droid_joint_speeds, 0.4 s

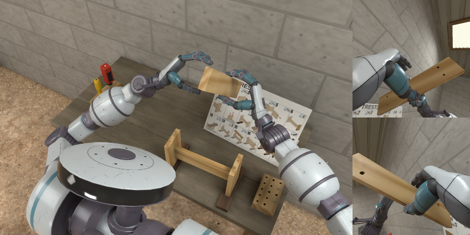R joints 102 57 -78 116 73 22 59, 693 -17 432, 2 100 -2, 71 0 70, 65, tips 22 15 154, 30 100 154, 5 100 155. L joints 67 48 -26 121 138 -14 -11, 655 71 474, 0 -100 0, -71 0 -71, 90, tips 21 -3 153, 29 -113 155, 6 -113 155. Torso joints 408. Base. Camera -73 -300 1222, 53 36 -77, 51 -86 -4

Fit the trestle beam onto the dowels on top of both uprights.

[0.00, 0.00, 0.00, 0.00, 0.01, 0.00, -0.01, 0.58, 0.000, 0.000, 0.000, 0.000, 0.000, 0.000, 0.000, 0.000, 0.000, -0.04, 0.00, 0.05, -0.01, 0.01, -0.04, -0.01, 0.25, 0.000, 0.000, 0.000, 0.000, 0.000, 0.000, 0.000, 0.000, 0.000, 0.000, 0.000, 0.000, 0.000]
